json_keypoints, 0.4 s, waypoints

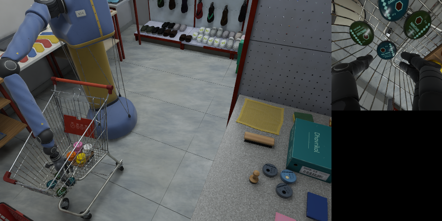R 794 -645 551, 18 3 -98, -91 39 -15, 73, tips 0 -48 177, 15 47 178, -15 47 178. Base. Camera 1867 -569 1893, -59 42 -69, 61 79 -5
{"arm": {"points": [772.5, -648.4, 669.0, 835.7, -662.9, 557.9, 751.4, -627.2, 543.9], "thumb": [0.0, -48.4, 176.6], "index": [15.2, 46.6, 178.3], "middle": [-15.2, 46.7, 178.1]}, "base": [0.0, 0.0, 0.000]}

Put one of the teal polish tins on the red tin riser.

{"arm": {"points": [775.0, -656.3, 631.1, 837.6, -676.8, 520.5, 757.4, -631.8, 506.0], "thumb": [0.0, -48.9, 176.6], "index": [15.2, 46.8, 178.3], "middle": [-15.2, 47.0, 178.2]}, "base": [-0.1, -0.1, 0.000]}
